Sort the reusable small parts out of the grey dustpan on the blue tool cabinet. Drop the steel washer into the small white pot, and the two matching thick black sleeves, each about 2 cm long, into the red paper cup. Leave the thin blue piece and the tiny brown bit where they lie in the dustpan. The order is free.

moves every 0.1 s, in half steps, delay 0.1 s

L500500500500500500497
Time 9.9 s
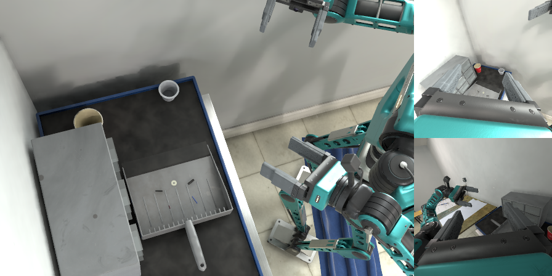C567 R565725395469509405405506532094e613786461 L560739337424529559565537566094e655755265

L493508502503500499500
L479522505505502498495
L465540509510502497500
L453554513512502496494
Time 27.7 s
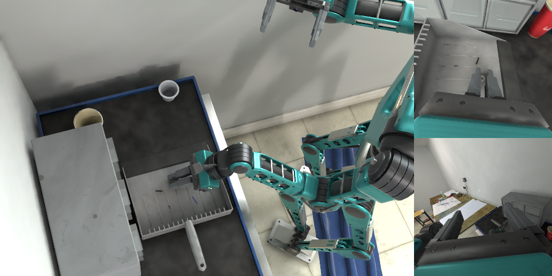C567 R565725395469509405405506532094e613785461 L512840350425565489484499599013e617839345

hold
hold
hold
hold
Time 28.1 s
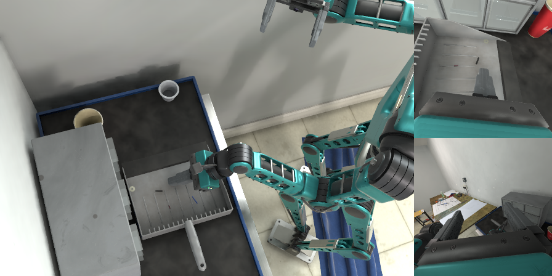C567 R565725395469509405405506532094e613786461 L512840350425565489484499599000e617839345

L503492499499500497525
L505482498499500497529
L505474498500500500500
L505478498
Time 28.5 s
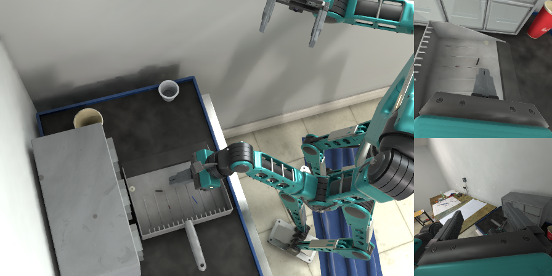C567 R565725395469509405405506532094e613786461 L513837350426566488484499599009e616838345

L503488499
L500496500
hold
hold
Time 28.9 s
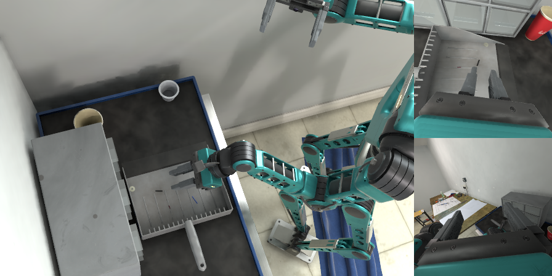C567 R565725395469509405405506532094e613785461 L513835350426566488484499599029e616838346

L486496497498494506500
L470494495496488511500
L455494494496484516500
L443494492495482519500
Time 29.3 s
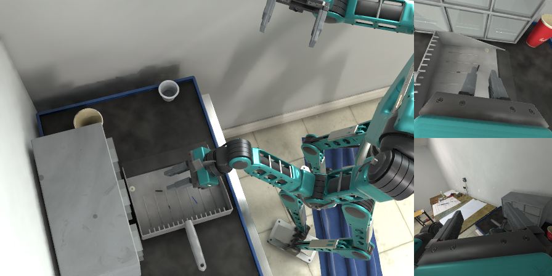C567 R565725395469509405405506532094e613785461 L509834349423561483478500598029e614838347

L440496491492480521500
L441500491493480519500
L447502493496484518500
L453502494497488514500
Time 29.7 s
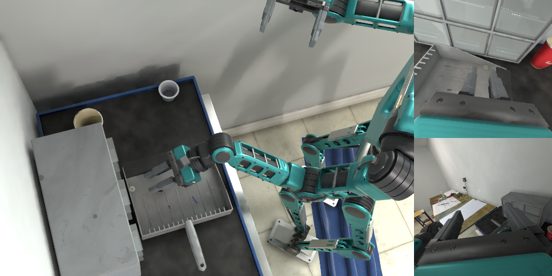C567 R565725395469509405405506532094e613785461 L494834347418548467463500593029e606835351

L464504493497490509500
L476502496497494508500
L488502498
hold
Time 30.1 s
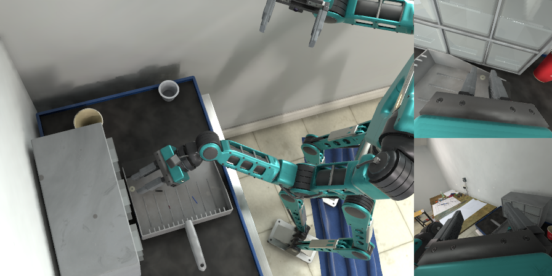C567 R565725395469509405405506532094e613785461 L488835345418542462458500591029e603833352

hold
hold
L496504501500498500471
L490508498
L490512498
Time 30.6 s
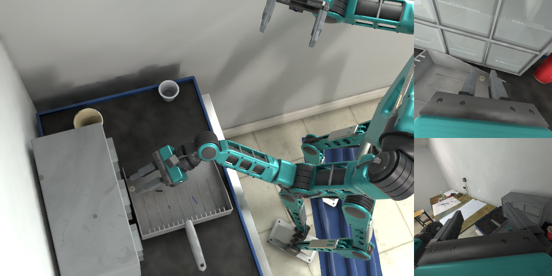C567 R565725395469509405405506532094e613786461 L488835345418542462458500591029e602833352

L490512498
L492512499
L496512499
L499510497
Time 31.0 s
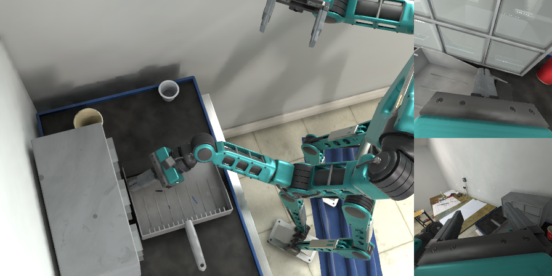C567 R565725395469509405405506532094e613786461 L486838345418542462458500591000e601832352

L498508499
L498506499
L500504500
L504504501e503502492
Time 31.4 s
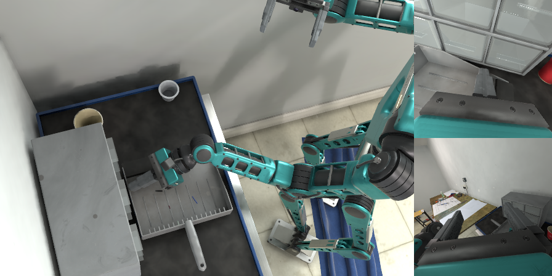C567 R565725395469509405405506532094e613785461 L486839345418542462458500591000e601832352

L508504503
L510504502
L515504505
L517504506
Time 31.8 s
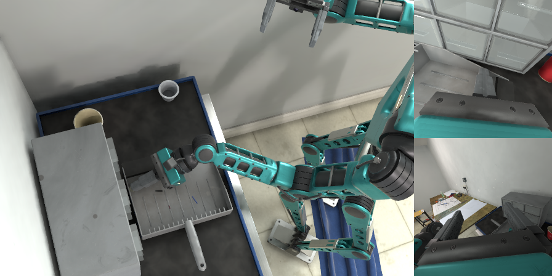C567 R565725395469509405405506532094e613786461 L488840346418542462458500591000e603833351

L519502507
L519502507
L517502506
L513502505
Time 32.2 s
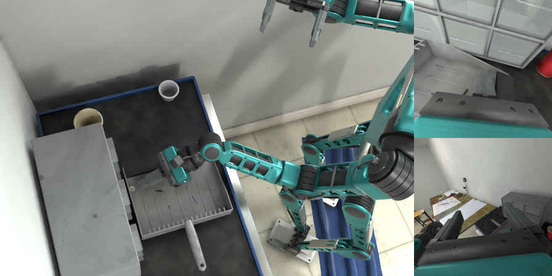C567 R565725395469509405405506532094e613785461 L492840347418542462458500591000e606834352

L509500503
L504496501
L500488500501500498529
L500486500503504492500
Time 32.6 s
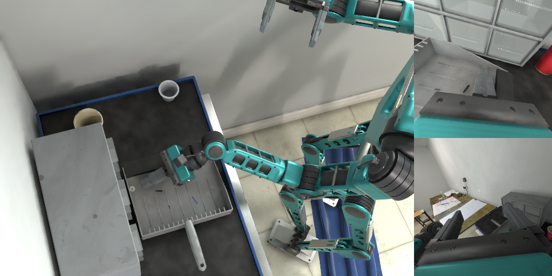C567 R565725395469509405405506532094e613786461 L493838347418543462458500591000e607835352

L500490500505508485500
L497492497507510481500
L497492497508510479500
L501492498508510479500
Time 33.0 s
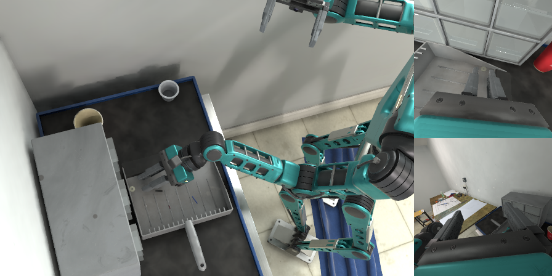C567 R565725395469509405405506532094e613785461 L493837347422555470464500593029e603833352

L500492500507510481500
L500494500505508485500
L498496499503506491500
L500498500502504494500
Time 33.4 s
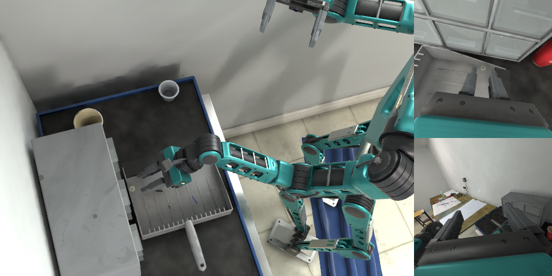C567 R565725395469509405405506532094e613785461 L493835347427564477470500595029e599832352

hold
hold
hold
L496500499497496508497
